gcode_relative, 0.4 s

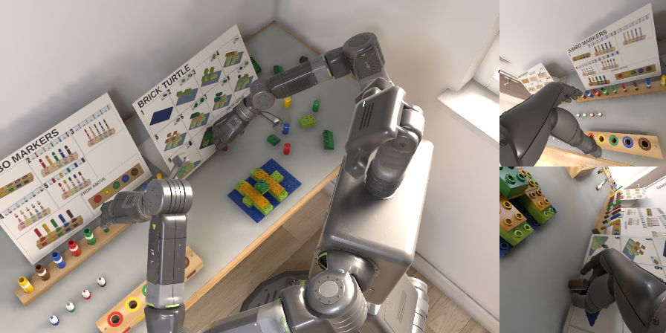R 424 -325 31, 26 -13 -96, 45 89 0, 25, tips 15 19 124, 15 75 126, 6 44 74, -10 40 66, -22 39 60. L 470 135 336, 0 0 -100, -100 0 0, 96, tips 15 12 123, 21 -106 124, 4 -106 125, -13 -107 122, -28 -104 102. Base. Camera 92 596 1455, 14 -51 -85, -95 -32 4

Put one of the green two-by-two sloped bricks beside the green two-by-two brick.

T1 G91 G1 X0.7 Y-0.9 Z0.4 A0.0 B0.0 C0.0 S24.2
T1 M100 (thumb) 0.0 2.6 0.0
T1 M100 (index) 0.0 -2.6 0.0
